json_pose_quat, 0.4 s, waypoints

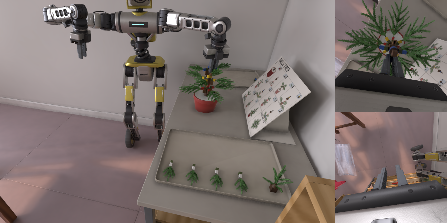R 396 -252 1050, -2 -16 -99, -99 12 0, 25. L 466 417 1019, -17 -4 -98, -25 97 0, 8. Base. Camera 1374 242 1376, -83 -4 -56, -5 100 1
{"right": {"position": [0.396, -0.252, 1.050], "rotation": [0.061, 0.663, -0.744, 0.054], "gripper": 0.025}, "left": {"position": [0.466, 0.417, 1.019], "rotation": [0.087, 0.125, -0.988, 0.010], "gripper": 0.008}, "base": [0.000, 0.000, 0.000]}

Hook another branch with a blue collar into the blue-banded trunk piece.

{"right": {"rotation": [0.061, 0.663, -0.744, 0.053]}, "left": {"position": [0.466, 0.417, 1.018], "rotation": [0.083, 0.125, -0.989, 0.011], "gripper": 0.025}}
